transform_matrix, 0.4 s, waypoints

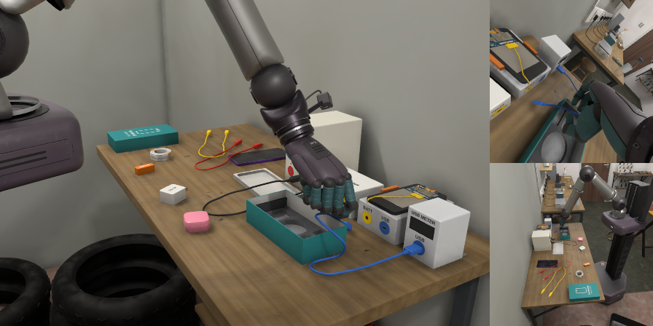R 445 -308 57, 3 -1 -100, -11 -99 0, 9, tips 17 30 106, 18 65 107, 7 43 74, -10 40 66, -22 39 60. Base. Camera -146 -692 408, 67 65 -35, 70 -72 0
matrix: 0.993 -0.111 0.027 0.445 -0.111 -0.994 -0.006 -0.308 0.027 0.003 -1.000 0.057; gripper: 0.009; thumb: 0.017 0.030 0.106; index: 0.018 0.065 0.107; middle: 0.007 0.043 0.074; ring: -0.010 0.040 0.066; little: -0.022 0.039 0.060
base: 0.000 0.000 0.000

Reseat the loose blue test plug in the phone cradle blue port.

matrix: 0.991 -0.130 0.024 0.445 -0.129 -0.992 -0.007 -0.308 0.025 0.003 -1.000 0.043; gripper: 0.010; thumb: 0.017 0.029 0.106; index: 0.017 0.065 0.107; middle: 0.006 0.044 0.074; ring: -0.010 0.041 0.066; little: -0.021 0.039 0.059
